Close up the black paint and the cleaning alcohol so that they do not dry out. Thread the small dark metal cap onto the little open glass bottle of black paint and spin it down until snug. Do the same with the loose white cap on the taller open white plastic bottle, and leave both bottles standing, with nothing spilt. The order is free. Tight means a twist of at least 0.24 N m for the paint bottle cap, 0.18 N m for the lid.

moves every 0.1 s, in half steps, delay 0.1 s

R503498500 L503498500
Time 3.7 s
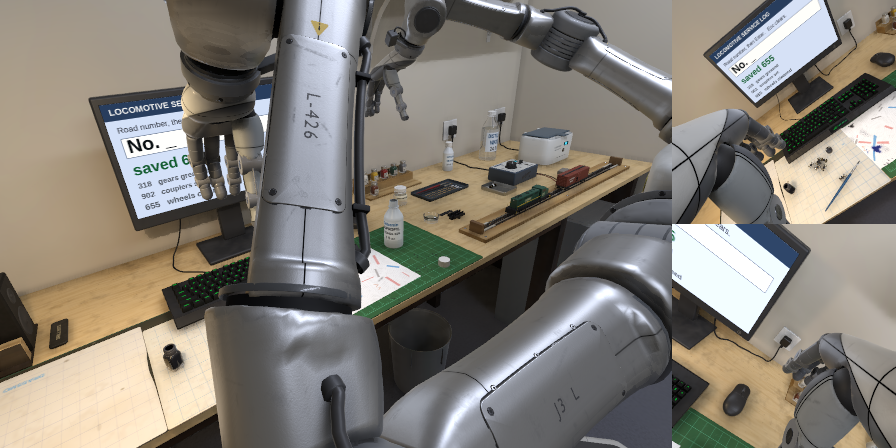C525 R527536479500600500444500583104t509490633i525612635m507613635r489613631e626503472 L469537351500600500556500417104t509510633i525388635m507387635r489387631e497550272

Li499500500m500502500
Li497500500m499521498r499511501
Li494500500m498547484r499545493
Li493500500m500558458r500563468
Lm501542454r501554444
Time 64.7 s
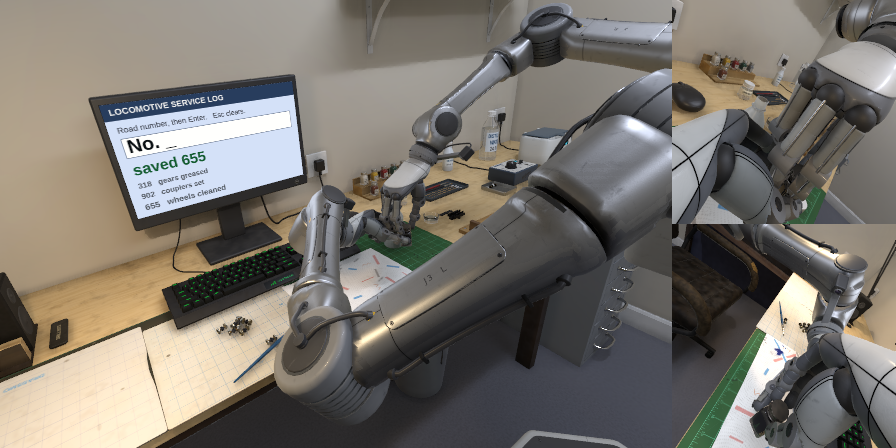C525 R531591433500600500413500451022t515528635i525566636m506567635r489543571e620500481 L531597434590542494493501400019t515469634i526435636m507433635r489453560e494577324

Ri500501500m500495500 Lt495474491
Rm500495500 Lt495474491
Rm500495500 Lt495474491
Rt501506499i500499499m500499499 Lt495474491
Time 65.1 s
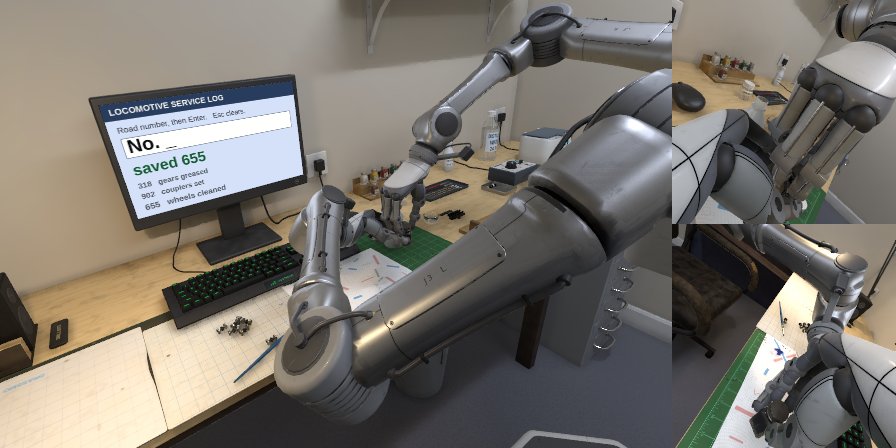C525 R531591433500600500413500451019t515528635i525565635m507562636r489543571e620500481 L531597434590542494493500400019t515469634i526435636m507433635r489453560e494577324

Rt502519495i499493497m500494496r500501498 Lt495474491
Rt503531489i498487495m499489493r500500497 Lt495474491
Rt504536486i497484494m499486492r500500497 Lt495474491
Rt504534487m499487494r500500497 Lt495474491
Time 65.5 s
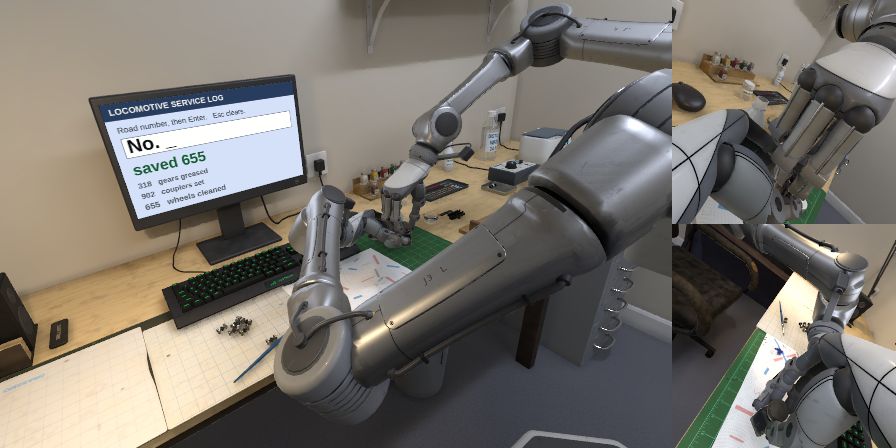C525 R531591433500600500413500451015t515531634i526564634m506560634r489543569e620500481 L531597434590542494493500400018t515469634i526435636m507434635r489453560e494577324

Rt503533487i497484494m500489495r500500497 Lt495474491
Rt503533487i498483494r500500497 Lt495474491
Rt503533487r500501497 Lt495474491
Rt503533487r500501497 Lt495474491
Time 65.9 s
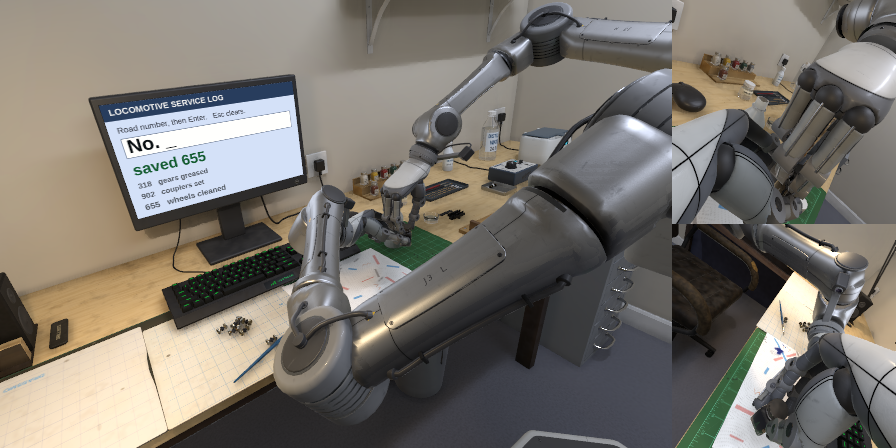C525 R531591433500600500413500451014t515531634i525564635m507559634r489543566e620500480 L531597434590543494493500400019t515469634i526435636m507434635r489453560e494577324

Rt503533487r500501497 L503498500500496500500t495474491m500511496
Rt503534487r500501497 L503498500500490500500t495474491
Rt503533487 L502496497500484500500t495473491i498510497
Rt503533487r500501499 L502496494500480500500t495473491m498510496
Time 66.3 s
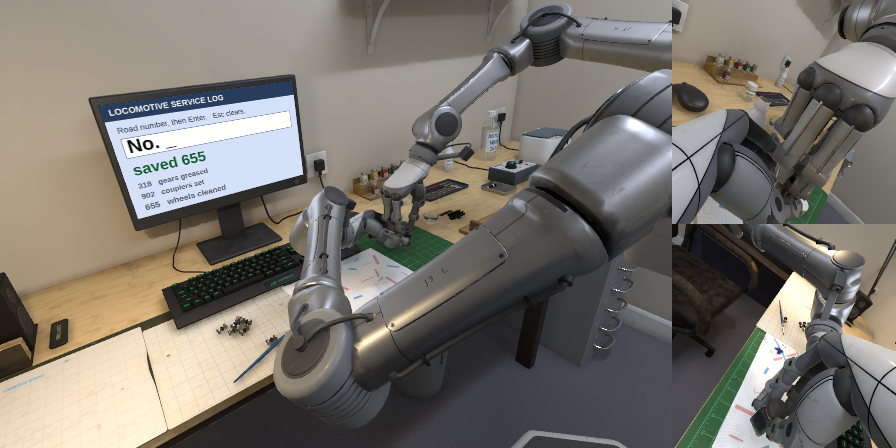C525 R531591433500600500413500451013t515532634i527564635m507559634r489545561e620500480 L531597434591542499498500400019t515469635i526436635m509434635r489453560e494577321

Rt503533486r500501499 L502498494500476500500t495473491m498510496
Rt503533487 L502498497500476500500t495473491
Rt503532487i495483493 L502498497500478500500t495473491m499511495
Rt503532487 L502498497500482500500t495473491
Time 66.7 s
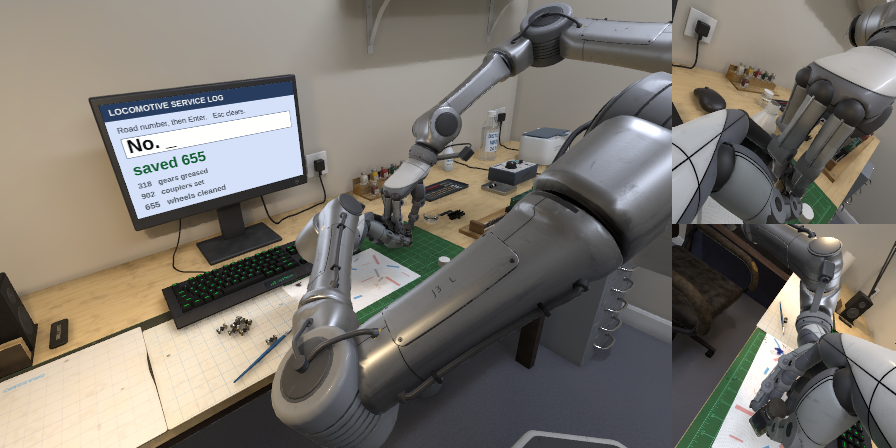C525 R531591433500600500413500450013t516532634i527564635m507559634r489546560e620500481 L531597434589543513514500401019t515469635i526435636m508433636r489453560e495576313

Rt503532487 L503498500500488500500t495473491
Rt503532487 Lt495473491
Rt503532487 Lt495473491
Rt503532487m499490495 Lt495473491
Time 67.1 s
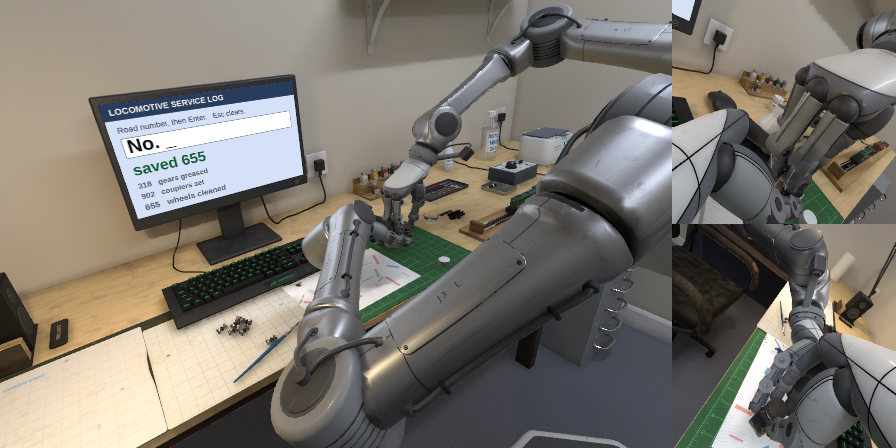C525 R531591433500600500413500450013t516532634i526565635m507558633r489546560e620501481 L531597433588543519521501402019t515469635i526435636m508433636r489453560e495576311

Rt502528490i497483493m499493496 Lt495473491
Rt501514496i499492497m500497498 Lt495473491
Rt500499500i499500500m501500500 Lt495473491
Ri499501500m501501500 Lt495473491
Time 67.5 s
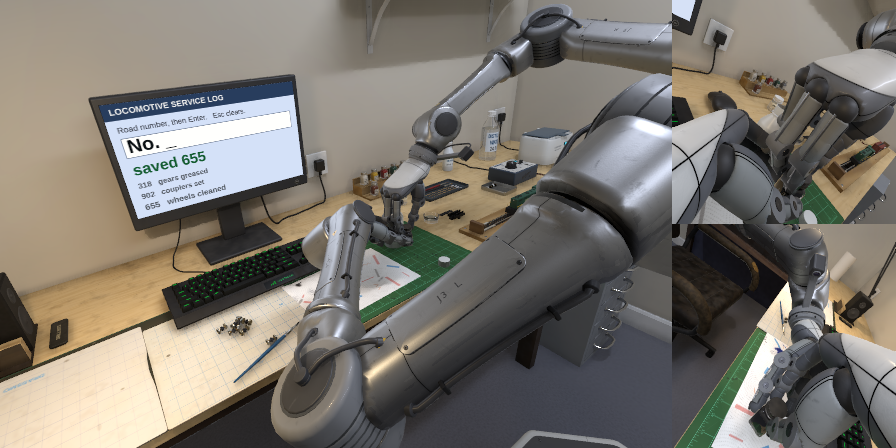C525 R531591433500600500413500450013t515532634i526565635m507558633r489546560e620501481 L531597433588543519521501402019t515469635i526435636m508433636r489453560e495576311

Rm500501500 Lt495473491
Rt500501500i500501500 Lt495473491m499510496
Rt500500499i500502500m500502500 Lt495473491
Rt499497500i500506500m500508501r500499502 Lt495473491
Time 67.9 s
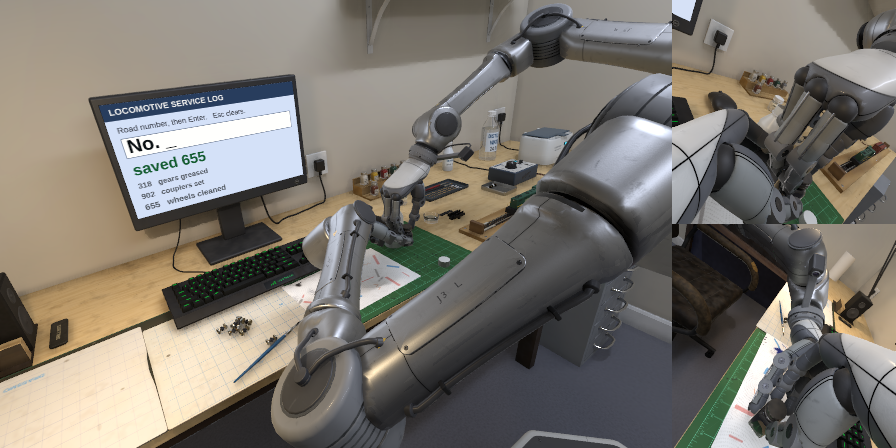C525 R531591433500600500413500450017t515529634i525566635m507559633r489546560e620501481 L531597434588543519521501402019t515469635i526435636m508434635r489453560e495576311

Rt499493499i500509500m500517501r500499505 Lt495473491
Rt499492500i500509500m499520501r500499506 Lt495474491
R503498500t499496500i501510500m500511501r500499506 Lt495479494i499507498m499508497
Rt500501501i501509501m500503501r500499506 Lt495477493i499508497m499509497
